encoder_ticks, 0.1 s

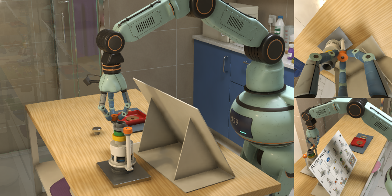R joints -5 48 59 0 68 164, 642 59 185, 0 0 -100, -93 -36 0, 26, tips 0 -21 146, 18 9 146, -19 10 146. Torso joints 312. Base. Camera 1096 1405 695, -37 -88 -30, -92 40 -2
1989,2598,2724,2045,2817,3913,26,0,-21,146,18,9,146,-19,10,146,312,0,0,2048

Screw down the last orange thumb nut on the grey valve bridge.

1989,2598,2723,2044,2818,3766,28,0,-22,146,19,10,146,-19,10,146,312,0,0,2048
